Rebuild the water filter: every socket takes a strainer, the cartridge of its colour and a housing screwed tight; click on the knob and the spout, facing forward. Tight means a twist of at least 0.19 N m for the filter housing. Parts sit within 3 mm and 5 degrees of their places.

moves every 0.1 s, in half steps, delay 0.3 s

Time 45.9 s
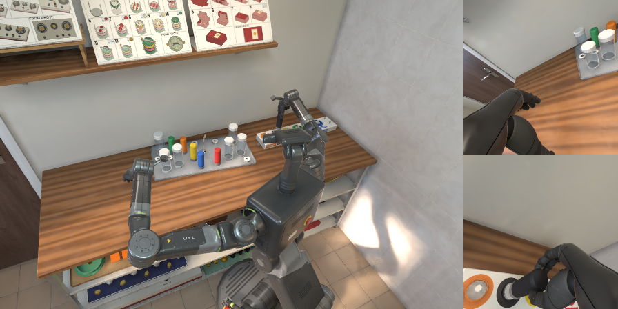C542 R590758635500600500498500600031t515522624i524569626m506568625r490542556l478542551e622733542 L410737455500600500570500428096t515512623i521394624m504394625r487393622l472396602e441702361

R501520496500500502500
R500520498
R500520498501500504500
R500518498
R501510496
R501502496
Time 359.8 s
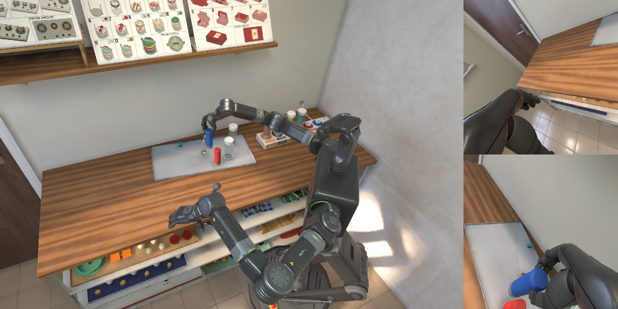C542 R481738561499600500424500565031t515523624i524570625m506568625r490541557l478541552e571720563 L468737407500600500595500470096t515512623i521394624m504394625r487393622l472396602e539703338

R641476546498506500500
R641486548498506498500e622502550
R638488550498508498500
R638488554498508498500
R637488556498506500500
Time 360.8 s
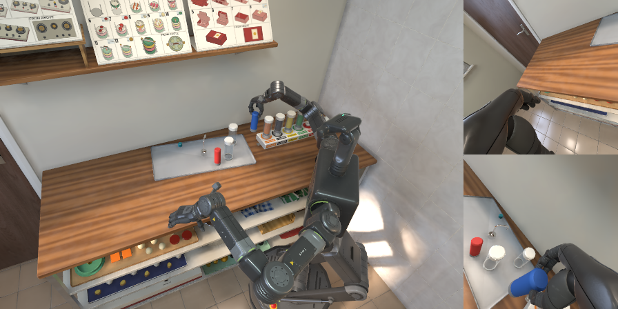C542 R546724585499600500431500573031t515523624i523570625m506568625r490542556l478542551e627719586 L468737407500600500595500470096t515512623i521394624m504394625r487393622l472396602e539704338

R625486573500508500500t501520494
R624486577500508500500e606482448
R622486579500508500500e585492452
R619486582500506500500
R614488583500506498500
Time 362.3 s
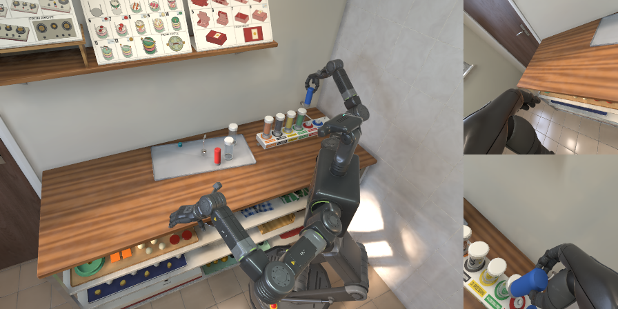C542 R632717645499600499445500583031t514523624i523570625m506568625r490542556l478542551e676710569 L469737407500600500595500470096t515512623i521394624m504394625r487393622l472396602e539703338

R514626520
R508622510
R505600507
R503572505500502500500
R499542504
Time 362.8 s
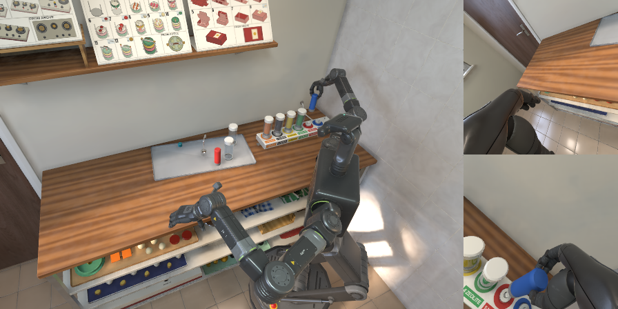C542 R647740660500600500447500585031t514523624i523570625m506568625r490542556l478542551e677716569 L468737407500600500595500470096t515512623i521394624m504394625r487393622l472396602e539704338

hold
R498502500
hold
hold
hold
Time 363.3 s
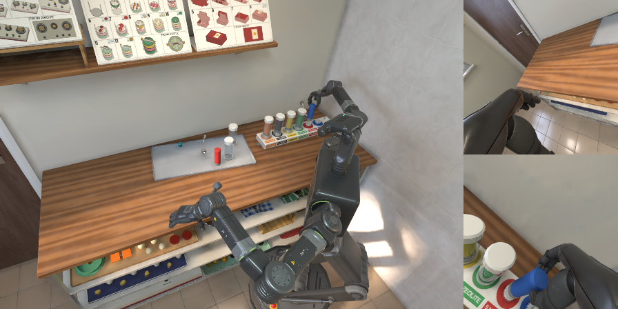C542 R648757662500600499448500585031t514523624i523570625m506568625r490542556l478542551e679720568 L468737407500600500595500470096t515512623i521394624m504394625r487393622l472396602e539704338

hold
R493496496
hold
R493496496
R497496497
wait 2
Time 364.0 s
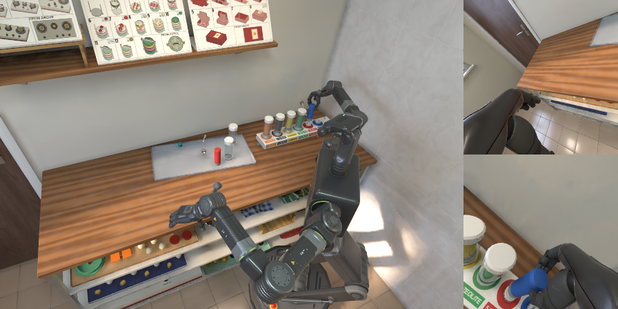C542 R648757661500600500448500586031t514523624i523570625m506568625r490542556l478542551e679720568 L468737407500600500595500470096t515512623i521394624m504394625r487393622l472396602e539704338

B497498500
B488490500
Rt501520495i499488497 B476480500
B467472500
B465470500
B468473500
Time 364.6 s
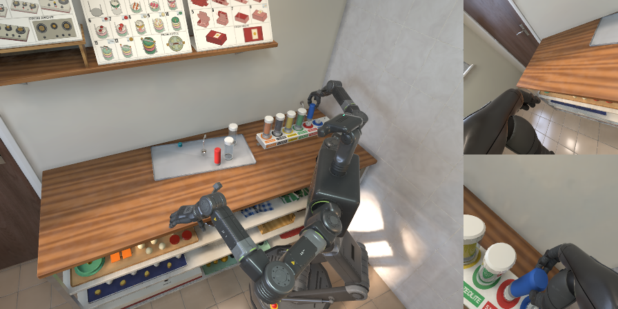C542 R649756662500600500448500586031t514523624i523570625m506568625r490542556l478542551e681720569 L469738408501600500595499470096t515512623i521394624m504394625r487393622l472396602e541703339

B478482500
hold
hold
hold
hold
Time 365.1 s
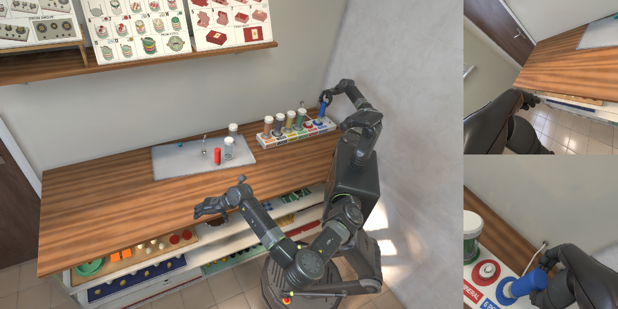C542 R670758671499600499448500586031t514523624i524569625m506568625r490542556l478542551e700720576 L491736417499600500595500470096t515512623i521394624m504394625r487393622l472396602e560703347

hold
hold
hold
hold
hold
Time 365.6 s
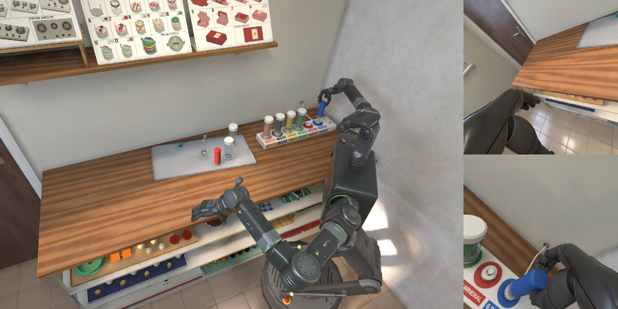C542 R668756670500600500448500585031t514523624i524569625m506568625r490542556l478542551e700720576 L489738415501600500595499470096t515512623i521394624m504394625r487393622l472396602e560703347

hold
hold
R498506500
R496516501
R494520501
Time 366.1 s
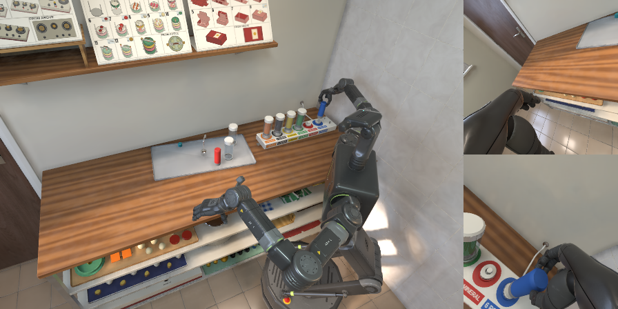C542 R669757670500600500448500585031t514523624i524569625m506568625r490542556l478542551e700720576 L490737416500600500595500470096t515512623i521394624m504394625r487393622l472396602e561704347

R494520501
R494520501
R496520499t503520495
R498520500
R498518498
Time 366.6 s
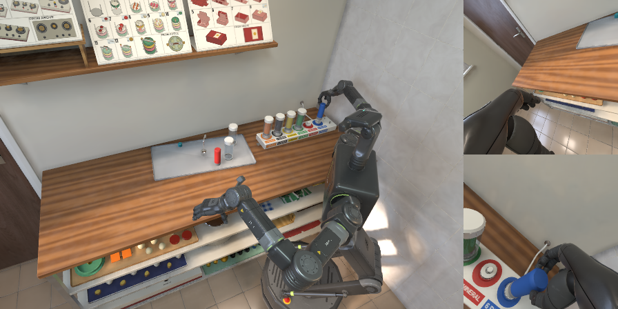C542 R669761671500600499448500586031t514523624i524569625m506568625r490542556l478542551e700721576 L490737416500600500595500470096t515512623i521394624m504394625r487393622l472396602e561703347

R498510498
hold
hold
R496500499500496500500t501510498i499494499m500496499
R496500499500494500500t499500500i500499500m500499500
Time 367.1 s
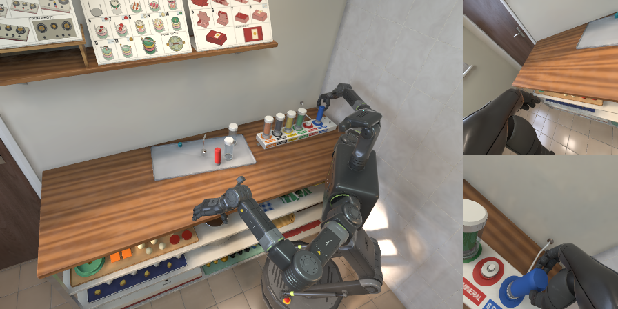C542 R669766671500600500448500586031t514523624i524569625m506568625r490542556l478542551e701722576 L490737416500600500595500470096t515512623i521394624m504394625r487393622l472396602e561704347

R496498499500492500500t500499500i500501500m500501500
R498498500500492500500t500499500i500502500m500502500
R498498500500492500500t500499500i500503500m500503500
R497496497500494500500t500498500i500503500m500503500
R484480490t500493500i500508500m500510500r500500503l501498502
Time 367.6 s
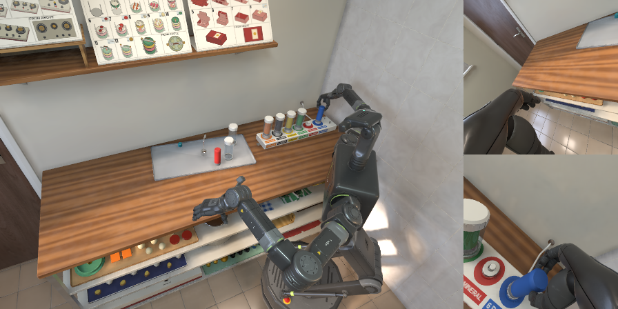C542 R668766671499600500445500584034t514520624i524570625m506568625r490542556l478542551e700723577 L490737416500600500595500470096t515512623i521394624m504394625r487393622l472396602e561703347

R467462482t501488500i500513500m500514500r500499504l501498503
R440452468t501487500i500514500m500515500r501497504l500498505
R414450454r500499505l500499504
R390456440m500505500r500499505
R382466434500502500500r500500504l501500502
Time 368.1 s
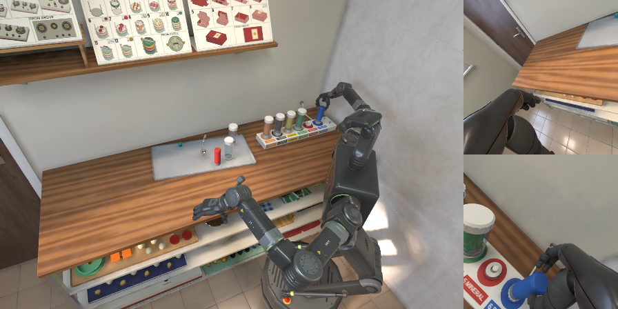C542 R667764670499600500442500581047t514516624i524577625m506576625r490542558l478540552e700722576 L490737416500600500595500470096t515512623i521394624m504394625r487393622l472396602e561703347

R374476432l501500502
R372482432498502500500r500500502e482494514
R370488430r500500501l500500502e472498522
R370492430500502500500l500500501
R372496432
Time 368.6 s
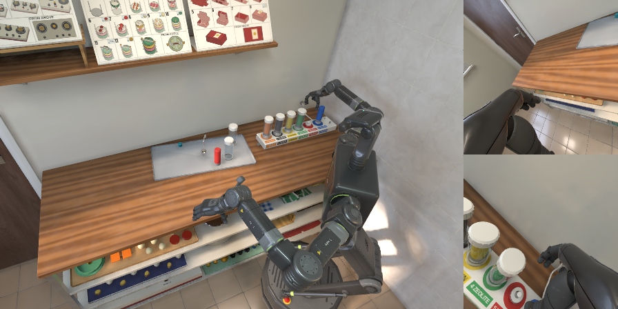C542 R641754655499600500443499582070t515504624i524589625m506589625r490540565l479539558e702718575 L490737416500600500595500470096t515512623i521394624m504394625r487393622l472396602e561703347

R374498432
R372498430
R372498430498502500500
R372498430
R370498430500502500500
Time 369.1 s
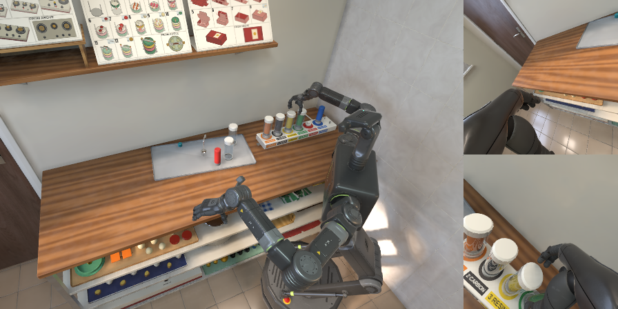C542 R610752638500600500444500583070t515504624i524589625m506589625r490540566l479539560e692716582 L490737416500600500595500470096t515512623i521394624m504394625r487393622l472396602e560704347

R374502431500502500500
R374502431
R376506431500502500500e382504523
R376510433e378504511
R376514433e374504502
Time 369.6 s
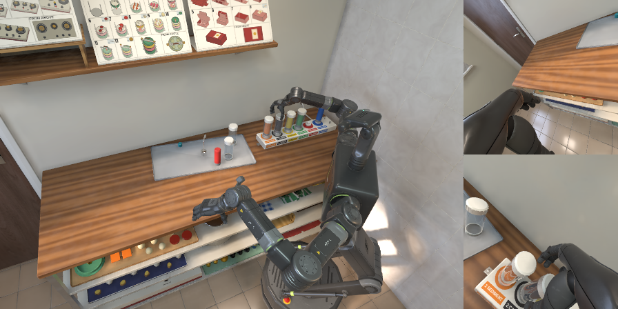C542 R578752621500600500445500584070t515504624i524589625m506589625r490540566l479539560e669718592 L490737416500600500595500470096t515512623i521394624m504394625r487393622l472396602e560704347

R376520431500502502500
R378522431
R376522431
R378520431502502500500
R380520432
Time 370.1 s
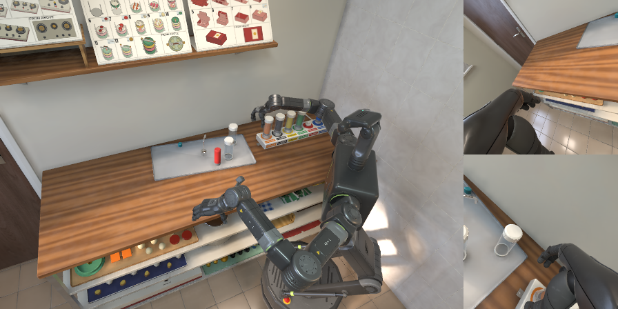C542 R547756604500600499446501584070t515504624i524589625m506589625r490540566l479539560e639720594 L489737416500600500595500470096t515512623i521394624m504394625r487393622l472396602e561703347

R391522436e389502446
R404522445
R429514461500502502500
R453510473
R478504487
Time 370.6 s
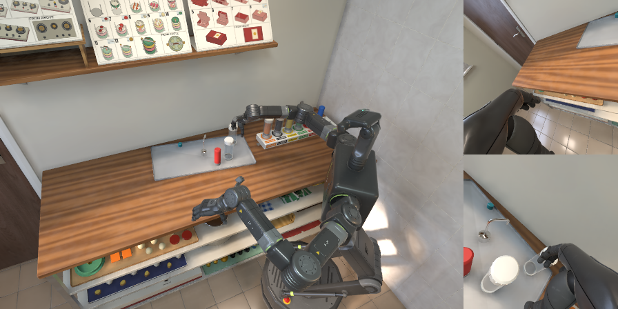C542 R517762587500600500447501585070t515504624i524589625m506589625r490540566l479539560e608722583 L489738416500600500595500470096t515512623i521394624m504394625r487393622l472396602e561703347

hold
hold
hold
hold
hold
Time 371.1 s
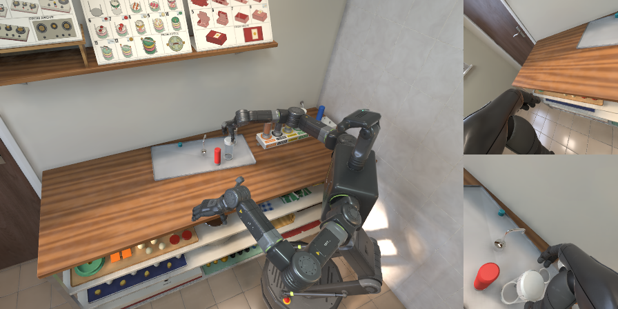C542 R506764580500600499448500586070t515504624i524589625m506589625r490540566l479539560e597723576 L489737416500600500595500470096t515512623i521394624m504394625r487393622l472396602e561703347

hold
R506500501
R508500502
hold
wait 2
R502512502
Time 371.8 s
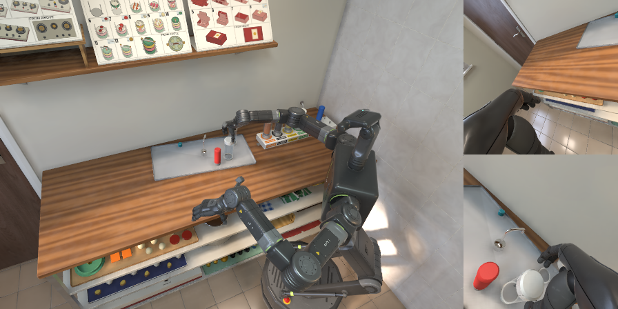C542 R507765580500600499448500585070t515504624i524589625m506589625r490540566l479539560e598723576 L489737416500600500595500470096t515512623i521394624m504394625r487393622l472396602e561703347

R502528502
R503536503
R504534501
R504520501
hold
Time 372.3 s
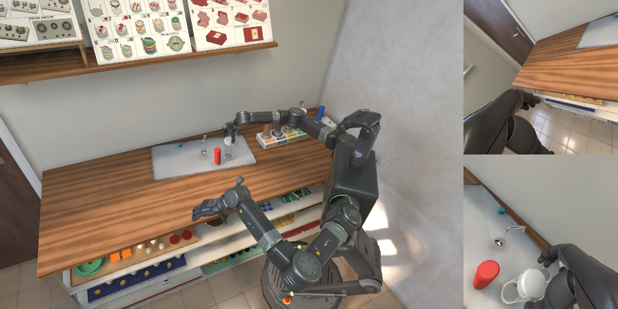C542 R507767581500600499448500585070t515504624i524589625m506589625r490540566l479539560e598724576 L489737416500600500595500470096t515512623i521394624m504394625r487393622l472396602e561703347

R502498500
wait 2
Rt500506500i499494500m500495500
hold
Rt500506500i500494500m500495500
Rt500505500i500495500m501495500
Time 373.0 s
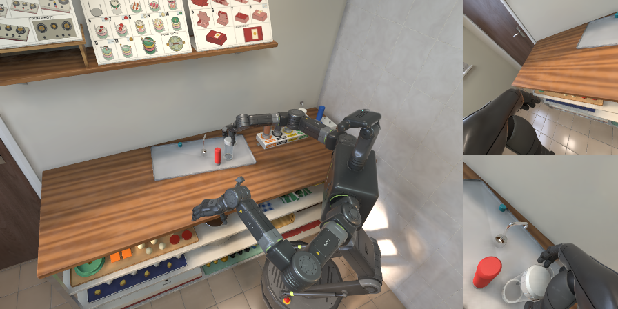C542 R507772581500600499448500585070t515505624i524589625m506589625r490540566l479539560e598727576 L489737416500600500595500470096t515512623i521394624m504394625r487393622l472396602e561703347

Rt500504500i500495500m501495500
Rt500504500i500495500m500495500
Rt500499500i500501500m500499500
Rt500511499i500496499m500496499r500500499l500500499
Rt501522497i499490499m500492498r500500497l501500497
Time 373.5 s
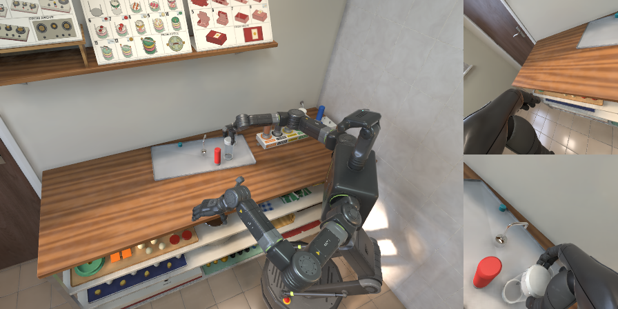C542 R507772581500600499448500585054t515511624i524580625m507581625r490540566l479539560e598727576 L489737416500600500595500470096t515512623i521394624m504394625r487393622l472396602e561703347

Rt502531494i499486498m499487497
R505486503t502529494r500500497l501501497
R513464507t502529494i498484498m500485497r500500497l501501497
R527436514500502500500r500500497
R546414523r500500497l500500498e531462526
R568402536500504500500e553456537
R588404547500506500500r500501497l500500498e570460543
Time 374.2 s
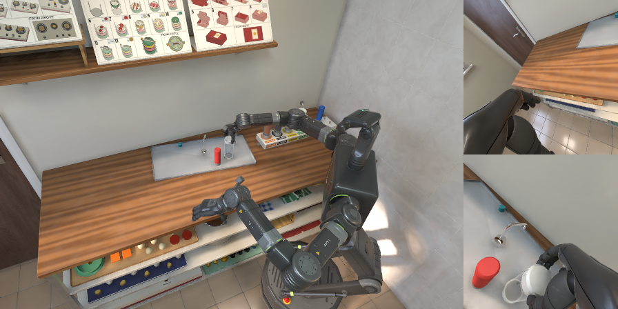C542 R507770581500600499448500585050t515514624i524579625m506580625r490540562l479540555e599726577 L489738416500600500595500470096t515512623i521394624m504394625r487393622l472396602e561703347

R601410554500506500500e581468543
R606412557500506500500e586472538
R606414557500506498500r499501499l500501499e583474531
R606414557498506498500e580472526
R608416557498506498500
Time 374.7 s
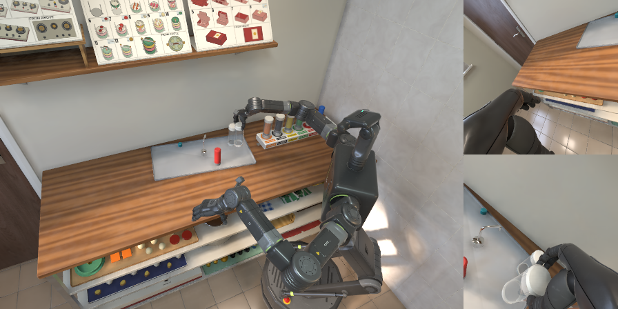C542 R524748591499600500451500587050t515514624i524579625m506579625r490541558l479540552e613717586 L489737416500600500595500470096t515512623i521394624m504394625r487393622l472396602e561704347

R608414557500506500500r500501499l500501499
R610420558500508500500
R616432559500508500500
R621448562500508498500
R625468565500508498500
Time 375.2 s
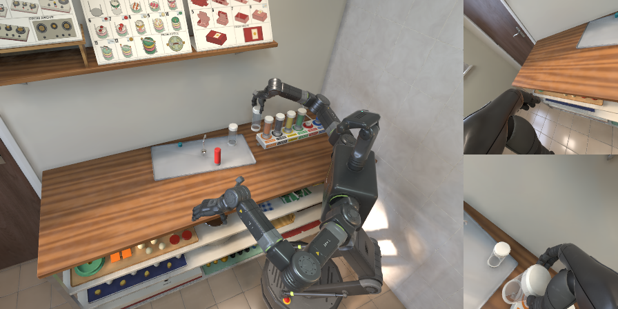C542 R550727605499600500456500590050t515514624i524579625m506579625r490542557l478541551e633711593 L489737416500600500595500470096t515512623i521394624m504394625r487393622l472396602e560704347

R628482568500508498500
R628492568500508500500e596516493
R628496568500508500500
R627498566500508500500
R627498566500508498500
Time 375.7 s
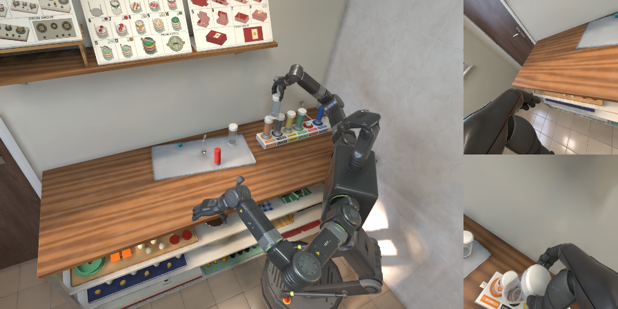C542 R580717621500600500462500593050t515514624i524579625m506579625r490542556l478542551e654712594 L490737416500600500595500470096t515512623i521394624m504394625r487393622l472396602e560704347

R626496568500508498500
R626496568500508500500
R626498568500508500500
R627498566502508498500
R627500566502508498500e531514491
